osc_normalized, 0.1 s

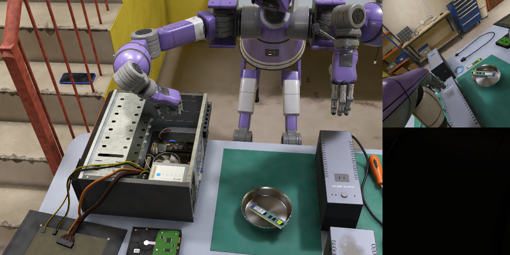R 528 -314 183, -3 -1 -100, -30 95 0, 13, tips 15 27 124, 15 66 125, 6 44 75, -10 40 66. L 551 176 309, 0 0 -100, -100 0 0, 96, tips 15 12 123, 21 -106 124, 4 -106 125, -13 -107 122. Camera 1593 -17 1194, -70 -15 -70, -15 99 -7

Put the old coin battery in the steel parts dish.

[-0.016, 0.009, -0.073, -0.003, 0.015, 0.083, 0.72, 0.000, 0.000, 0.000, 0.000, 0.000, 0.000, 0.000, 0.000, 0.000, 0.000, 0.000, 0.000, 0.000, 0.000, 0.000, 0.000, 0.000, 0.000, -1.00, 0.000, 0.000, 0.000, 0.000, 0.000, 0.000, 0.000, 0.000, 0.000, 0.000, 0.000, 0.000]
